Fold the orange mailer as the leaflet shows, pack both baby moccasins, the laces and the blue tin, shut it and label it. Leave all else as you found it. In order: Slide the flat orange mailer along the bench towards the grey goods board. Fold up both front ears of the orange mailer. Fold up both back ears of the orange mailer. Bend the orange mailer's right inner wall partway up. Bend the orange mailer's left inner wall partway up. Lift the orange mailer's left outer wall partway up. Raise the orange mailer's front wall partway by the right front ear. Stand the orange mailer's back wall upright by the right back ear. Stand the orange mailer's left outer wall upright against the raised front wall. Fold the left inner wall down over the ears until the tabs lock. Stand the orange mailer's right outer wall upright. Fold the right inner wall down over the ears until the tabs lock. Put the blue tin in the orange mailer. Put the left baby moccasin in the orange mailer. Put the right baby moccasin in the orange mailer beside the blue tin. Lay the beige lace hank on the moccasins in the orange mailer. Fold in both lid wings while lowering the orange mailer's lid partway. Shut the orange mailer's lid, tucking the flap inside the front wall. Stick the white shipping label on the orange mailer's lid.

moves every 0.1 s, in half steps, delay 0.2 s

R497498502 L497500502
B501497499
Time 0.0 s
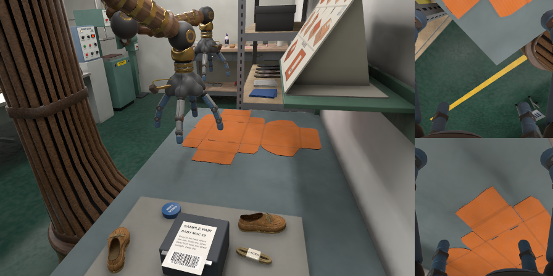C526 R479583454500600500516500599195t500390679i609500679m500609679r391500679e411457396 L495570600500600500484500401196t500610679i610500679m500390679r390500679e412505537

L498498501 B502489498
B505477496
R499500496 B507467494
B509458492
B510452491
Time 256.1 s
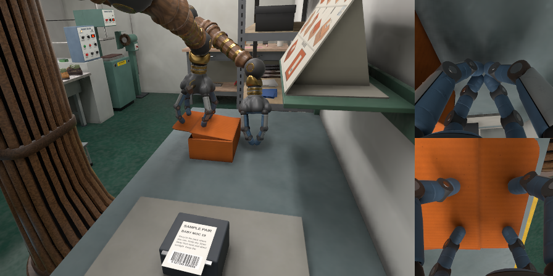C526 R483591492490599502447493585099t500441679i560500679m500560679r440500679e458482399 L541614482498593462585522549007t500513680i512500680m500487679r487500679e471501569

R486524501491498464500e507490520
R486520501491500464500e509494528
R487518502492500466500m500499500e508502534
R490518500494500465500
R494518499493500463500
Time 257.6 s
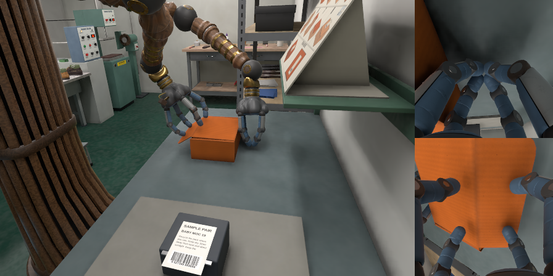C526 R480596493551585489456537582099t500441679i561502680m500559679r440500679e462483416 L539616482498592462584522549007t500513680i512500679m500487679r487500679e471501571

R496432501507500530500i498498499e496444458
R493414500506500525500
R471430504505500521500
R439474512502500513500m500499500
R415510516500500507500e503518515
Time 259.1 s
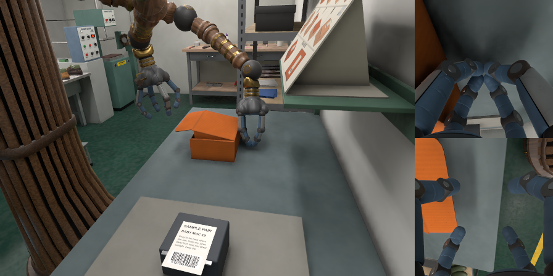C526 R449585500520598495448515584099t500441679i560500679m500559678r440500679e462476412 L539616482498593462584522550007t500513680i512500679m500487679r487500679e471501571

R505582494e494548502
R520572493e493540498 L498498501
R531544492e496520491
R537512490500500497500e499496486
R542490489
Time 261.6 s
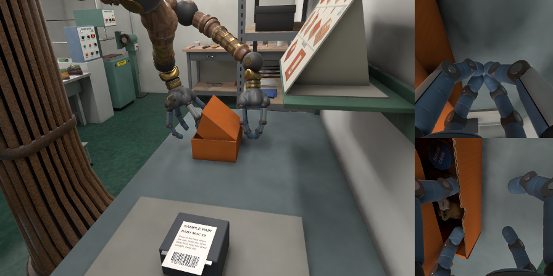C526 R478603493532595494448523582099t500440679i560500679m500559678r438500679e461482409 L540606483499593462584522550007t500513680i512500679m500487679r487500679e472496574

Rr502500500 L491400502e504444522
Rr502500499 L470418507e498448531
L446438515e492456543
Rr502500499 L428466520498500501500e483468555
R496498498 L421488524498498501500e482480550
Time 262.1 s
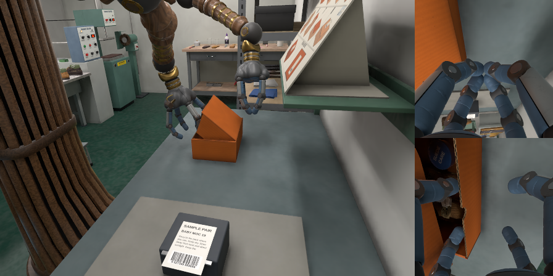C526 R478603493532595494448523582099t500440679i560500679m500559678r439500679e461482409 L536580484499593462584521551007t500513680i512500679m500487679r487500679e473477583

Rr502500500 L416498524e482484546
Rr502500500 L419500522e482486540
L431512518e485498531
Rr503500500 L447520512e490506520
R499502498500500493500 L465518506
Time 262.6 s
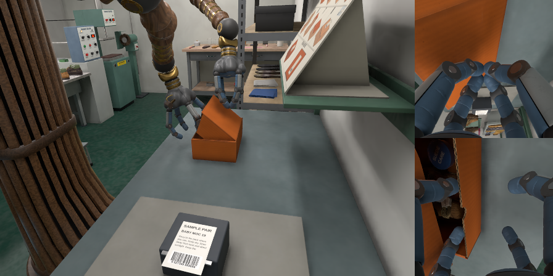C526 R478603493532595494448523582099t500440679i560500679m500559678r440500679e460482409 L515578491500592461583521551007t500513680i512500679m500487679r487500679e468468598

R499504498499500488500 L478514501
R498504497497502485500 L482514503i501500500
R498504497497502482500r499499500 L484514502
R497502500497500482500r498498500 L486512501
R494500499497500482500r497498500e502506523 L487510499
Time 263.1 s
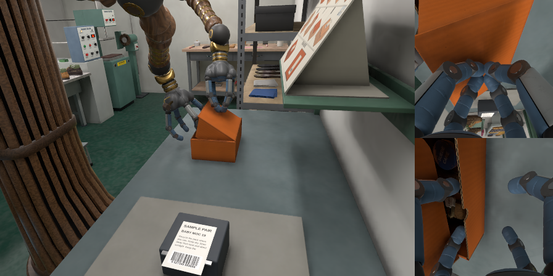C526 R478605493540591492450529582099t500440679i560500679m500559678r443501679e461484411 L508583493499592462583522551007t500513680i511500679m499487679r487500679e466468602

R493494500498500484500r497498500 L487510499
R491486502499500488500r497498500 L487514499i503499501
R487482502t500497500r498500500 L488518497i505499502
R484480502r499500500 L486522495i506500503m502502499
R481480504497500500500t500494500 L486526498i508500504
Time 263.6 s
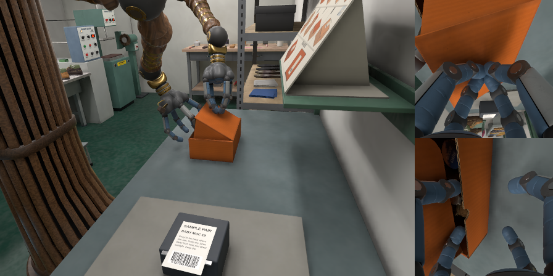C526 R477605493550586491454535582096t500444679i560500679m500559678r441500679e461486415 L506584494499592462583522551007t500513680i508500676m498487679r487500679e465469603

R475478506498498504500t500493500 L484532499t500499499i510500505m504502500
R466468508500498507500t500492500r498498500 L484536499i511500506m505502500
R466462508499498508500t500491501 L484538499i513501506m506502500e502520493
R478468504498498504500t500490501 L486536501i516501507e502520493
Rt500488501 Li519501508
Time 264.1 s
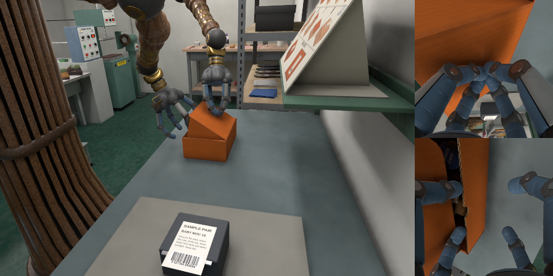C526 R469602495543590493452530582094t500445678i560500679m500559678r441501679e461486414 L505587494499592462583522551007t500514680i504499675m495488679r486501680e465471603

Rt500488501 Li521501509
Rt500487501 Li523501510m509501500
Rt500486501 Li525501511m510501500
R503488498494500495500t500485501 L490522500t500499499i526501511
R502490499496500495500 L493514500i528502512m511501500
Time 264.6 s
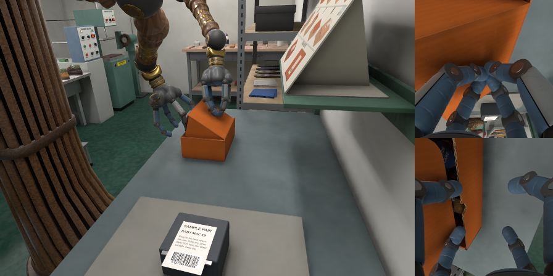C526 R467600495540591494451527583095t500445678i560500679m500559678r441500679e461485412 L504587494499593462583522551007t500514680i503500674m494488678r486502680e466470602

R498494497498500497500t500485501 L496506498t500498499i529502512m512500500
R496496495497500500500t500486500 L496498498500502500500i530502512m512500500
R500498500495502504500r499500501 L497492490501504504500i529502511
R504496502492504506500t500494500i498500500m500499500r501500500e506488518 L494490482500506507500m499500500
R510496500495502506500t500507499i491500498m500492499r508500499 L483488487502506506500
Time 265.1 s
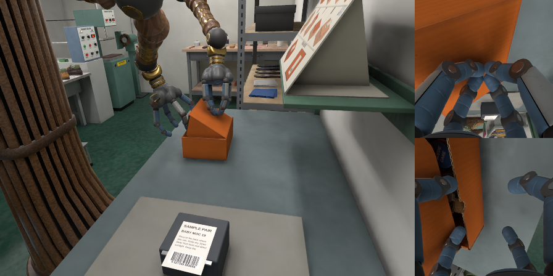C526 R467600495539592495451525583104t500435679i560500679m500559678r441500678e460485410 L505585493498593462583523551008t500514679i513501679m503487680r487500679e466470602

R515496497498502507500t500517497i481500495m500482496r518500495 L472486499i516498506m494500500e500492500
R515500494499502508500t500523495i473500492m500473492r526499492 L470484502i510497504e496488508
R514506495502500509500t500515497i486500496m500485496r513499496 L470484502i505495503e495488511
R509516496502498509500t500502501i502500501m500501501r498499502 L475488503i502494502e496492508
R504520495500500507500t500500502i502500503m500503503r498499503 L482492503i500493501e498496504
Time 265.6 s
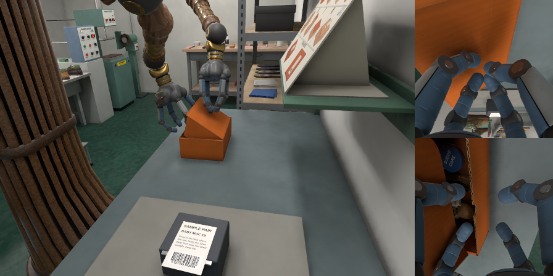C526 R470600496532594493451523584065t500454675i538500673m500538673r463501673e461483411 L500581492494593463584525548007t500513679i525504684m500487679r487500679e466468601

R504518495t500491503i513500504m500513504r486499505 L490494500498500501500i499494500
Rt500499501i501500502m500502502r496500503 Li497496499
Rt500500501i501500502m500501502 Li496498498
Rt500501500i499500501m500499501r500500501 Li495500497
Rt500499501i501500501m500501501r499500501 L498498497i493503496
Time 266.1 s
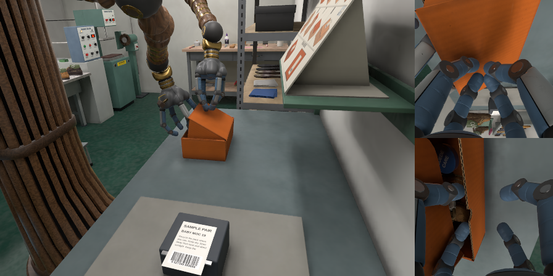C526 R471604495530595494450521584074t500451678i544500677m500545677r456500677e460485410 L497580493493593463584526548007t500513679i520497684m500487680r487500679e465466604

R496498498t500499501 Li494503497
R498494497501498502500r499500501 L497500500500498500500
R500488497500496500500t500495501i510500501m500509501r490500502 L494504502500494500500i498501499
R499486498500496500500t500490500i515500501m500514501r482500501 L491506502
R496488501499498498500t500490500m500513501r481499500 L490506500
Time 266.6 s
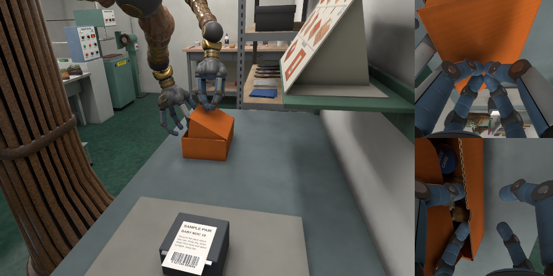C526 R471603495529596494449521583074t500451679i544500678m500545678r455500678e460484409 L497580493493592463583526549007t500513679i513500680m500487680r487500679e465466604

R493490500498500491500i508500500m500508500r484499499 L490506500t500499500
R492492499497500485500t500496500 L490510500
R490492500495500484500 L487514499m500502499
R488496501497500482500 L489510498
R490498500r499498500 L492506499i502499501
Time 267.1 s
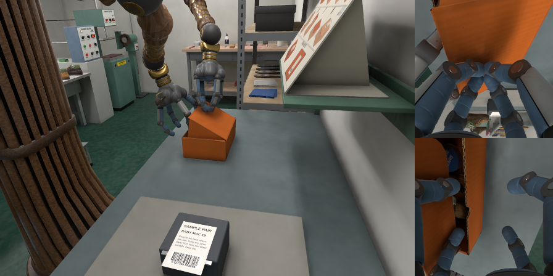C526 R470601495535593493449526582099t500440679i559500679m500559679r435501679e461483411 L496582493494592462582526550008t500513680i511500678m499486680r487500679e465466604

Rr502499500
Rr505499500
Rr506499500 Lt500498499m501502499
R499500498499502498500r505500500e502498509 L497500500i501500500
R498502504500506497500r504501500e502502516 L497502502502504499500
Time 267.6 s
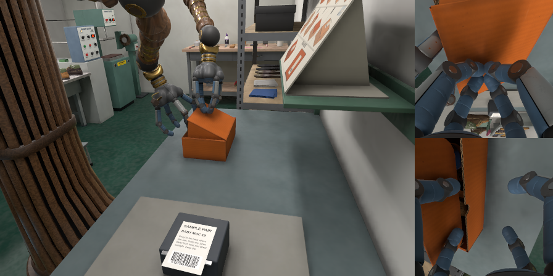C526 R469600496541591492451529582099t500441679i559500679m500559679r436499678e461484414 L495583493494592462582526550008t500513680i511500678m499486680r487500679e465467604

R495504511499508496500e501510519 L495504504500508500500
R492504509499504496500 L494508502500506500500i501500501
R486502505499500496500 L491510502
R480500503499500498500 L490510500
R475494503500500503500 L490512500e504506492
